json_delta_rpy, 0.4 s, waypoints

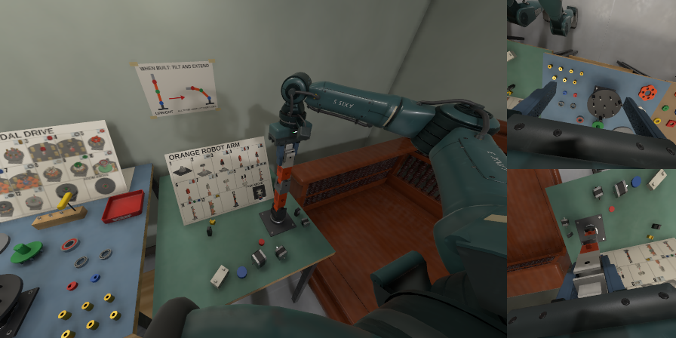R 474 -288 318, 1 0 -100, 0 100 0, 33. L 272 394 379, 0 0 -100, 0 100 0, 110. Base. Head -22 38. Camera 107 -31 623, 73 -29 -62, -37 -93 0

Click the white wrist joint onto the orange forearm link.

{"right": {"position": {"x": 0.0, "y": 0.0, "z": -9.1}, "rotation": {"roll": 0.0, "pitch": 0.4, "yaw": 0.3}, "grip": 0.00}, "left": {"position": {"x": 1.6, "y": -0.6, "z": -0.3}, "rotation": {"roll": 0.1, "pitch": 0.1, "yaw": 0.0}}, "base": {"forward": -0.2, "left": -0.1, "turn_left": 0.0}, "head": {"pan": 0.1, "tilt": 0.0}}
